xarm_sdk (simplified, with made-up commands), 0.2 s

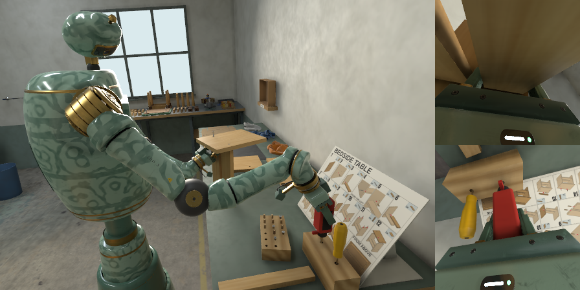R 610 -418 989, 48 -13 -87, 26 97 0, 42. L 494 149 1069, 87 13 47, -15 99 0, 76. Base. Camera 116 -896 1443, 31 89 -32, 93 -35 -7
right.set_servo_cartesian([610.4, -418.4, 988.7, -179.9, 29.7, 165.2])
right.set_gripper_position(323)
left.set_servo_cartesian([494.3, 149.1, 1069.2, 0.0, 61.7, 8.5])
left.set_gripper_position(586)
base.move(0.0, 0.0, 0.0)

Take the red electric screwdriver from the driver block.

right.set_servo_cartesian([611.1, -418.5, 1013.7, -180.0, 29.8, 165.2])
right.set_gripper_position(242)
left.set_servo_cartesian([494.1, 148.7, 1069.7, -0.9, 61.3, 7.6])
left.set_gripper_position(506)
base.move(0.1, 0.1, 0.0)
